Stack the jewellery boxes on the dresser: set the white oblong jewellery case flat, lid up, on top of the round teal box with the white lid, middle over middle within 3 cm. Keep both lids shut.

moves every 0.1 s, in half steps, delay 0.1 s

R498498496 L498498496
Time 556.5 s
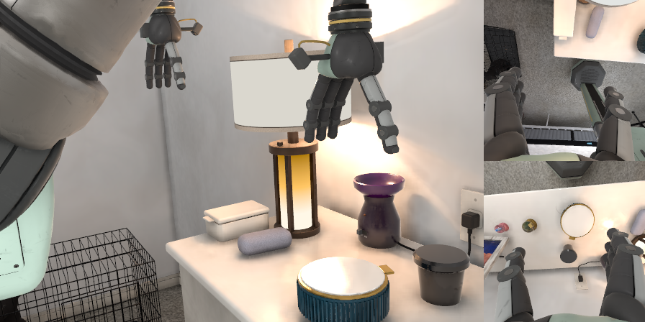C512 R537530427501600500452500588126t500425645i523574647m500574647r477574647e506449356 L455511530499600499548500412126t500576645i523426647m500426647r477426647e389441495

L497498499
L492500506502498499500
L483502516503496497500
L471506530504494494500
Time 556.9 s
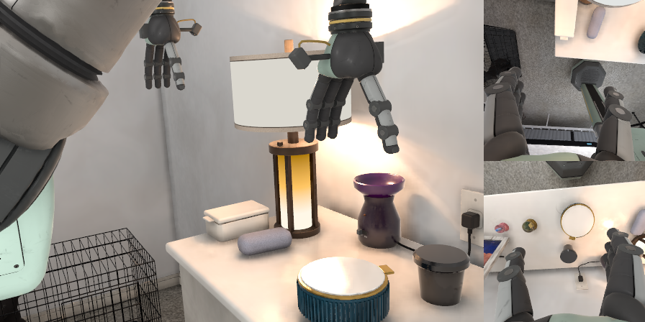C512 R537530427500600500452500588126t500425645i523574647m500574647r477574647e505449357 L454511532500600500549500413126t500576645i523426647m500426647r477426647e387441496

L460510543506494493500
L451518552508492492500
L445526559509490492500
L442536562509488490500
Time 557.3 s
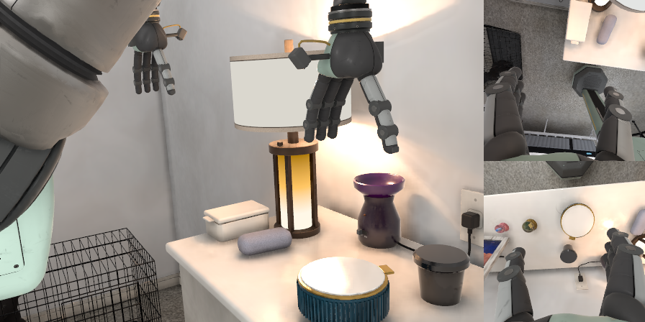C512 R537530427501600500452500588126t500425645i523574647m500574647r477574647e505449357 L444516544506600505554501416126t500576645i523426647m500426647r477426647e375446500

L439548566509488490500e439552535
L440562563509488490500e436564539
L447574558509490490500e438574538
L456586550509492490500e442584538
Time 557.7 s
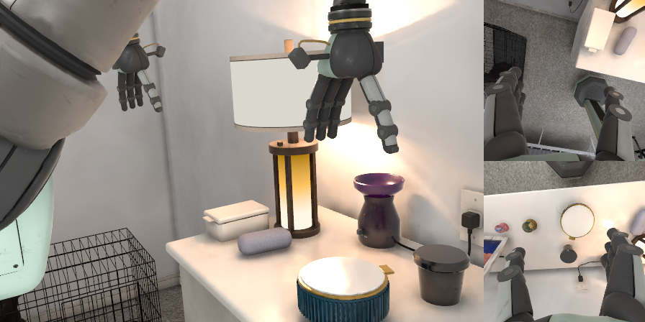C512 R537530427500600500452500588126t500425645i523574647m500574647r477574647e506449357 L432529558514598512561501421126t500576645i523426647m500426647r477426647e360460508

L471594539507494491500e451590539
L487604530506494489500e460598539
L507608517506498489500e472602536
L528608503506500489500e485606535
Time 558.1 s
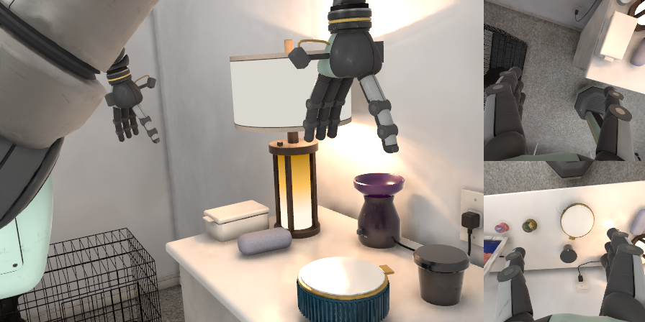C512 R536530427501600500452500588126t500425645i523574647m500574647r477574647e506449356 L429551566521596516564499423126t500576645i523426647m500426647r477426647e351481515

L545602494509502490500e499606533
L562592482509506490500e512608532
L577582471508508488500e523602529
L587568464508510488500e535590524
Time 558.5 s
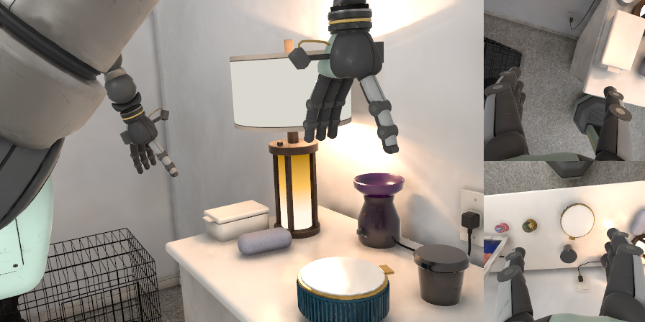C512 R537530427501600500452500588126t500425645i523574647m500574647r477574647e506449356 L443572563530593520560497420126t500576645i523426647m500426647r477426647e353503522

R498500496 L592558456509510490500e541588524
L588540456510510489500e545572518
L585528454510510489500e545558513
L581518452509510490500e549552512
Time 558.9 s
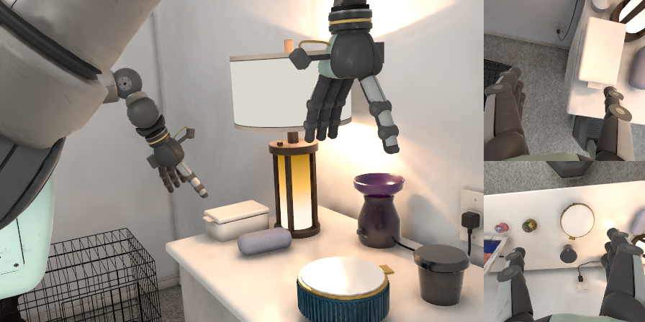C512 R537530427500600500452500588126t500425645i523574647m500574647r477574647e506449356 L463582554539589523554498416126t500576645i523426647m500426647r477426647e362519526

L570510456507508491500e545542509
L556506463508508492500e537532506
L542502471507506495500e530524504
L528498479503504497500
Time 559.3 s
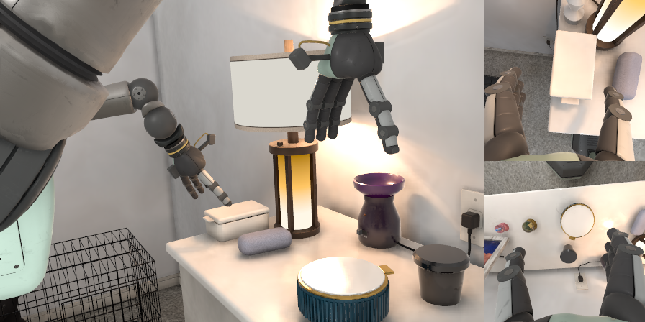C512 R537530427501600500452500588126t500425645i523574647m500574647r477574647e506449356 L476584546545586525549500413126t500576645i523426647m500426647r477426647e370526527

L512498488501502497500
hold
hold
hold
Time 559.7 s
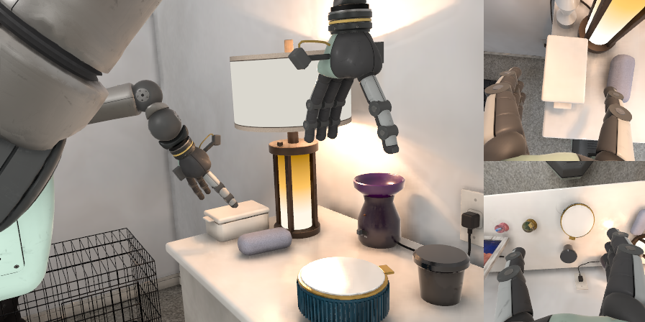C512 R537530427501600500452500588126t500425645i523574647m500574647r477574647e505449356 L478584545546585525548500412126t500576645i523426647m500426647r477426647e371526527

hold
hold
L500496496
hold
L498496496
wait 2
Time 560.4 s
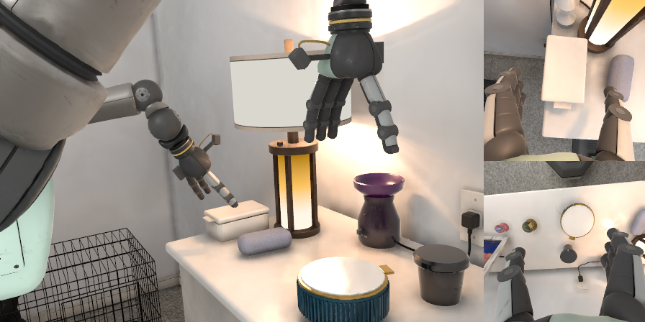C512 R537530427501600500452500588126t500425645i523574647m500574647r477574647e505449357 L478584545546585525548500412126t500576645i523426647m500426647r477426647e371526527

R503498481 L507510501t500499500i500501500m500501500r500501500
R508498464 L516526506t500495500i500505500m500505500r500505500
R517500443 L526544510i500505500m500505500r500505500
R520500426 L532554514502502499500t500495500i500505500m500505500r500505500
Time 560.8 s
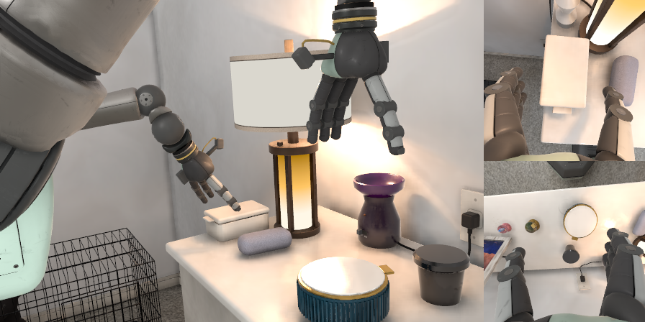C512 R539530421501600500452500588126t500425645i523574647m500574647r477574647e507449350 L481590547546585525548500412123t500572645i523430647m500430647r477430647e374530527

R523500418 L530554513t500496500i500504500m500504500r500504500
R523498416e502498438 L523546512i500505500m500505500r500505500
R521498417e497498442 L517536510t500497500i500504500m500504500r500504500
R519498422e497500447 L513526505t500497500i500504500m500504500r500504500
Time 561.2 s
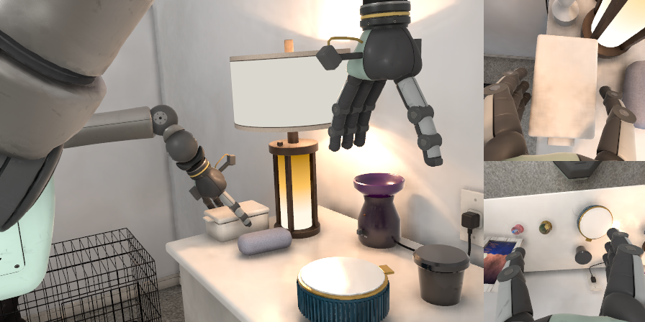C512 R544530403501600500452500588126t500425645i523574647m500574647r477574647e507448336 L487600550547585525547500412114t500568645i523436647m500436647r477436647e379536527

R516500436e498504460 L507512501t500497500i500504500m500504500r500504500
R511500456500500500500e498502475 Lt500497500i500504500m500504500r500504500
R505500476e500502491 Lt500497500i500504500m500504500r500504500
Lt500497500i500504500m500504500r500504500
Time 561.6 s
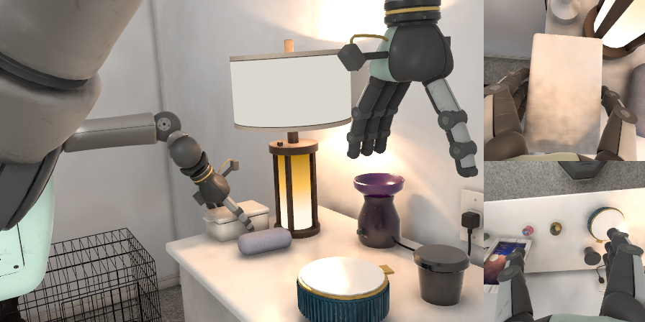C512 R547530394501600500452500588126t500425645i523574647m500574647r477574647e507449328 L488602550547585525547500412106t500564646i523441647m500441647r477441647e380537526

Lt500496500i500504500m500504500r500504500
Li500504500m500504500r500504500
L499498498t500496500i500504500m500504500r500504500
Lt500496500i500504500m500504500r500504500
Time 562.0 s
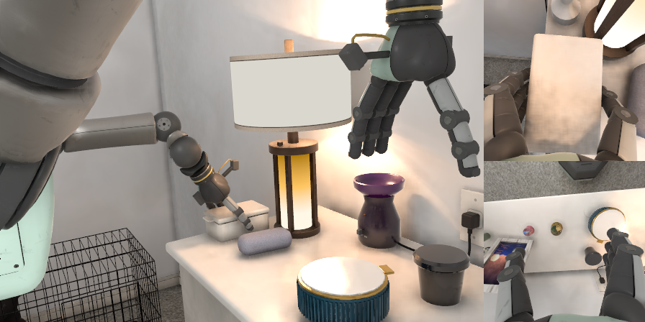C512 R547530394501600500452500588126t500425645i523574647m500574647r477574647e507449328 L488602550547585525547500412097t500560646i523445647m500445647r477445647e380537526

Lt500496499i500504500m500504500r500504500
Lt500496499i500504500m500504500r500504500
Lt500501500i500499500m500500499r500500499
Lt500492501i500503500m500503500r500504500
Lt500482501i500508501m500508501r500508501
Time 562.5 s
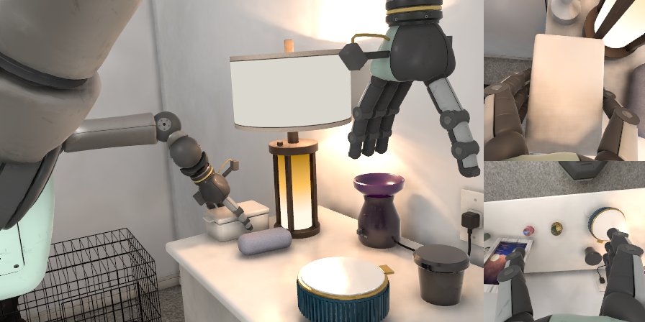C512 R547530394501600500452500588126t500425645i523574647m500574647r477574647e507449328 L488602550547585525547500412093t500558645i523447647m500447646r477448646e380537526

Lt500475500i500513500m500512501r500512501
hold
Lt500476499i500514500m500514500r500514500
hold
Li500514500
R498498496
R498498494
hold
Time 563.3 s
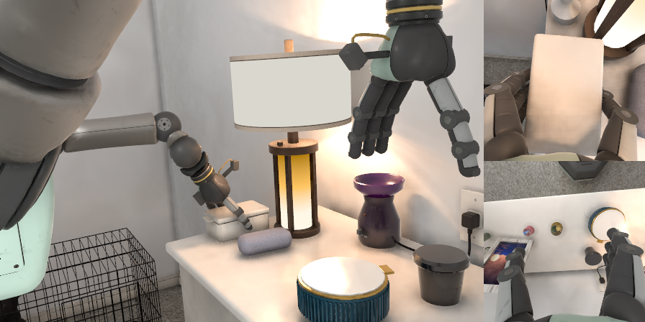C512 R547530394501600500452500588126t500425645i523574647m500574647r477574647e507449328 L488602550547585525547500412089t500555645i523448647m500448647r477448647e380537526

hold
hold
L496484495
L492468491
L485452480
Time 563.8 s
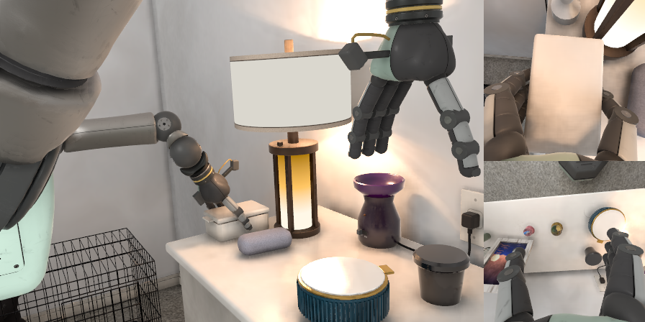C512 R547530394501600500452500588126t500425645i523574647m500574647r477574647e507449328 L488601550547585525547500412089t500555645i523448647m500448647r477448647e379536527

L474440465
L465438445
L462438427
R498498496 L469446413498502501500
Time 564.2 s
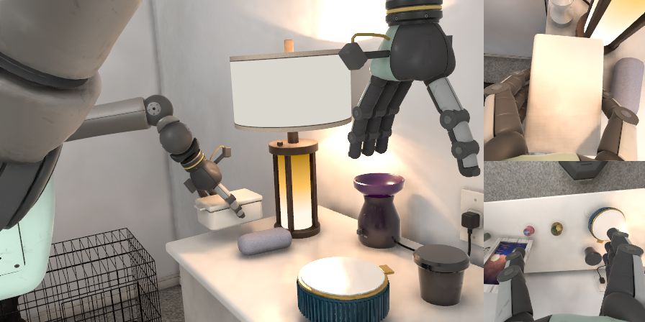C512 R547530393501600500452500588126t500425645i523574647m500574647r477574647e507449328 L482589541547584525547500412089t500555645i523448647m500448647r477448647e374529527

L484456407498504501500e511490504
L508468403500506500500e543492508
L529476400500508500500e568498510
L545482407500510500500e586496508
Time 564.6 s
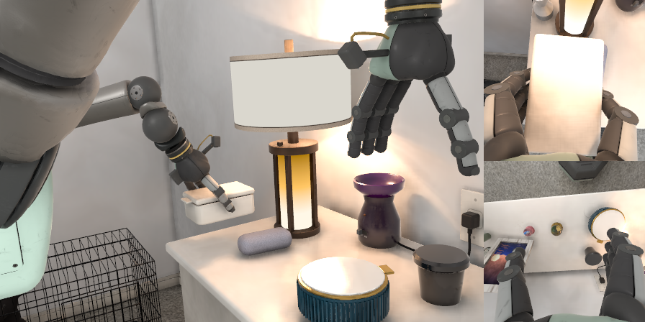C512 R547530393501600500452500588126t500425645i523574647m500574647r477574647e507449328 L480581522548585524545500411089t500555645i523448647m500448647r477448647e380527529

L553486407498510501500e598490505
L556486413500510500500e601478502
L558484412500512500500e601470497
L558484412500512500500e603462490
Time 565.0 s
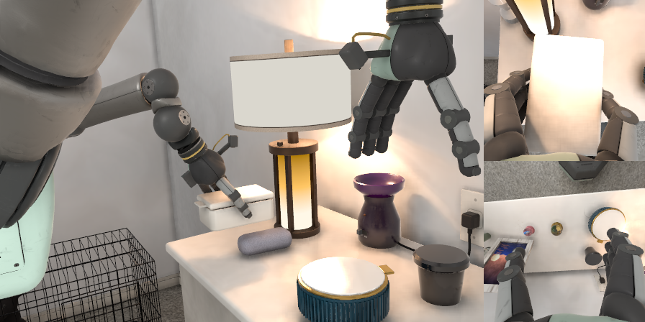C512 R547530393501600500452500588126t500425645i523574647m500574647r477574647e507449328 L492579503549585520538500407089t500555645i523448647m500448647r477448647e401523530

L558482412500512500500e600454485
L557480410500512500500e600446479
L555480411500512500500e596438469
L554482413498512501500e591434463
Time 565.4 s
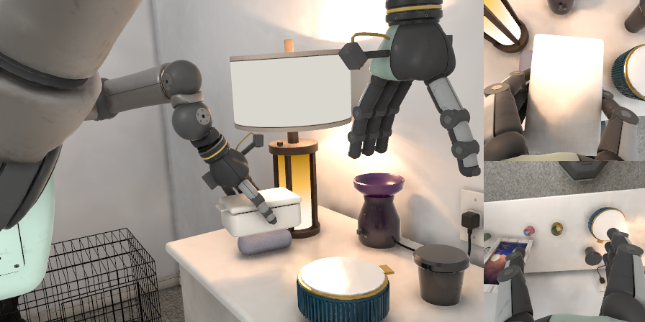C512 R547530393501600500452500588126t500425645i523574647m500574647r477574647e506449328 L505575484551585516529500404089t500555645i523448647m500448647r477448647e423511525

L555482411498512501500e587428454
L555486411499512498500e583426445
L554492413499510498500e577444441
L554496413499510498500e574472440
